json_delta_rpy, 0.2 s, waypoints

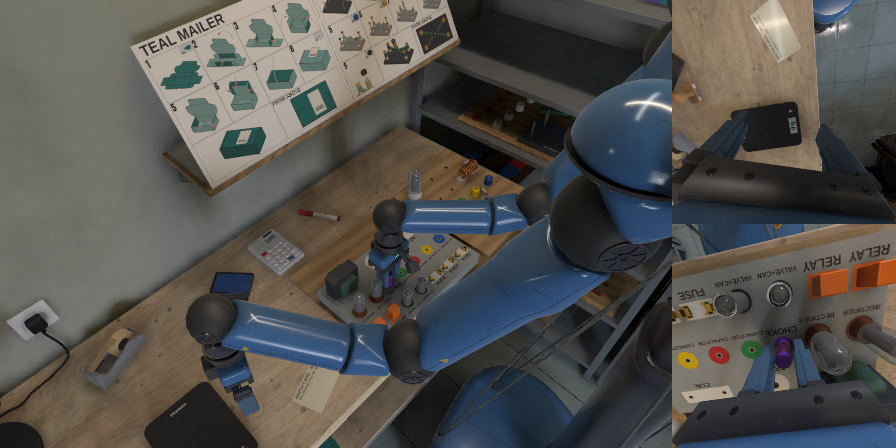R 461 45 898, 0 0 -100, 17 99 0, 29. L 500 495 1047, 0 0 -100, -86 50 0, 94. Base. Camera 85 670 1880, 44 -52 -73, -80 -59 -7

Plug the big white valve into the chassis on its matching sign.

{"right": {"position": {"x": 0.1, "y": 0.1, "z": 13.7}, "rotation": {"roll": 0.0, "pitch": -0.1, "yaw": 0.0}}, "left": {"position": {"x": 0.2, "y": -0.1, "z": -0.9}}, "base": {"forward": -0.3, "left": -0.2, "turn_left": 0.0}}
